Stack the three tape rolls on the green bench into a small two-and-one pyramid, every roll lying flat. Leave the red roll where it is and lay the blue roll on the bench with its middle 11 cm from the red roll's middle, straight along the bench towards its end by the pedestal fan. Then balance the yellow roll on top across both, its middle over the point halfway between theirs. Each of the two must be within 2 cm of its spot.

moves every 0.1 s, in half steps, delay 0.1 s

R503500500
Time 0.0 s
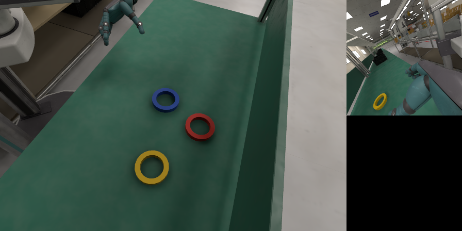C558 R472596383539542418409502458093t515490622i521603619m504605623r487605619l472601598e452580435

R511498494497496500500t500504500i500497501m500496500r500496500l500498501
R525492485496490502500t500507500i500494502m500493500r500493500l500495503
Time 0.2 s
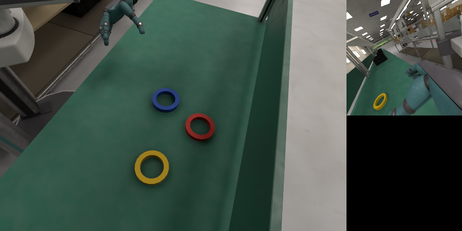C558 R472596383540542418410502457093t515490622i521603619m504605623r487605619l472601598e452580435

R543486475492480503500t500510500i500491503m500490500r500490500l500493504
R563478465486470503500t500511500i500490503m500489500r500490500l500493503
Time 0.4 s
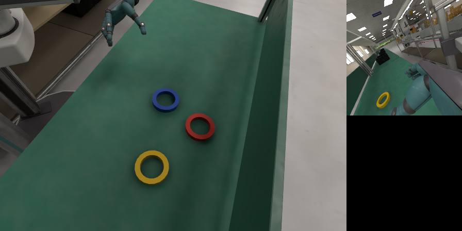C558 R476595381543541419412500453089t515495622i521599620m504600623r488600620l472598600e453580434

R581472461479460508500t500511500i500489502m500489500r500489500l501493503
R593464459473454511500t500511500i500489501m500489500r500489500l501493503
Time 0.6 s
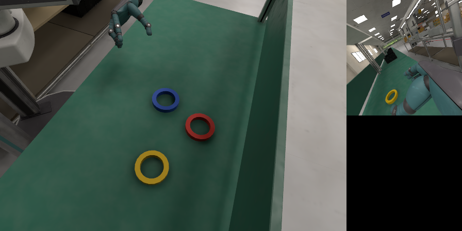C558 R484592377552537423418496442076t515502622i521593622m504593623r488593620l472593602e454580431

R601460463469450515500t500510500i500489501m500489500r500489500l500494502
R604458471464448518500t500507500i500489500m500489500r500489500l500493502
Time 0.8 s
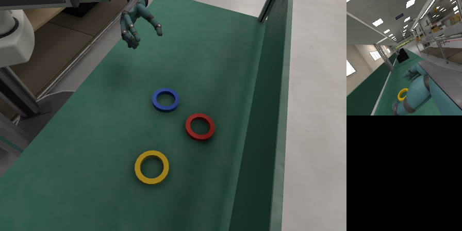C558 R494588373563532430430486430062t515509622i521585623m504586623r488586620l472589604e456581428

R604460480461446521500t500506500i500495500m500495500r500496500l500492502
R597466490461450524500t500505500i500498500m500495500r500496500
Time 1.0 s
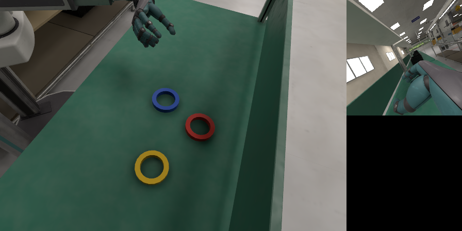C558 R506583370574529439446471421051t515513622i521579623m504580623r488580620l472585605e458582423

R589474499458450527500t500506500i500497500m500497500r500497500l500494502
R585482506457452528500t500505499i500492499m500495499
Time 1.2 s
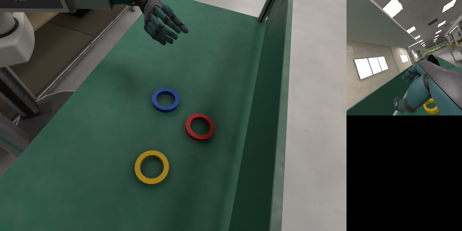C558 R517580369581528449464455418047t515517622i521578623m504578623r488579620l472581606e459583419

R575492513459454530500t500496500i500499500m500499500
R570500516457454531500t500498500i500501500
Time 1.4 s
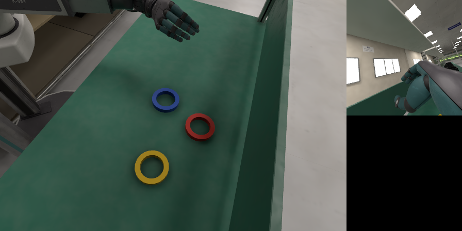C558 R526578370586530458483439422040t515520622i521573623m504575623r488577620l472578607e460584414

R561510519456456533500t500499500i500501500m500500501
R553520522454458534500t501516497i499491499m500495499
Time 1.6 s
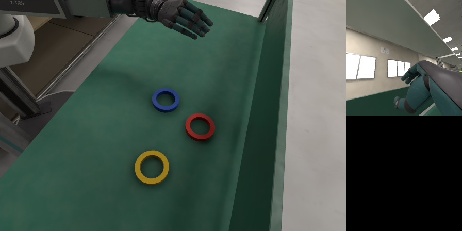C558 R533579372588535467504427432044t515516622i521576623m504576623r488576620l472578607e461584409

R545532523457458534500t500502500i499500500m500500499
R538540524459458535500t500499500i500502500m500501499
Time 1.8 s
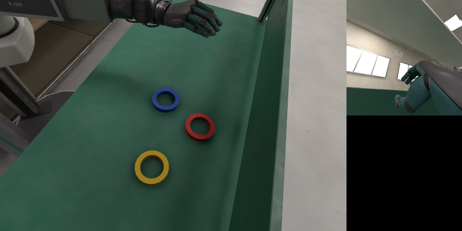C558 R537580374588540472518420443039t515520622i521573623m504574623r488576620l472578607e462585404

R529548522457460537500m500503500
R520556519457460537500
